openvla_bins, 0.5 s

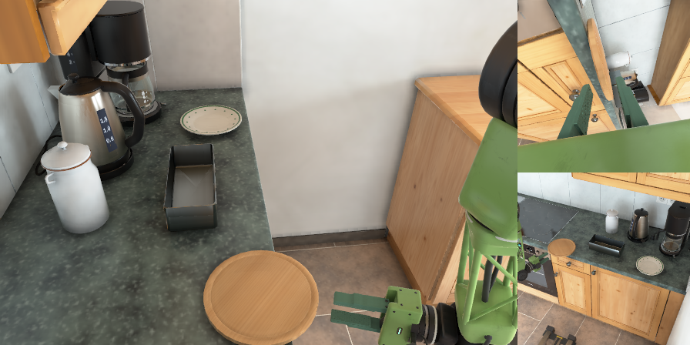R 131 238 726, -98 -13 17, 0 -82 -58, 39. Base. Camera 626, 0 -81 -58

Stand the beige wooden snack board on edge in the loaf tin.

81 122 137 128 128 128 96 128 128 128
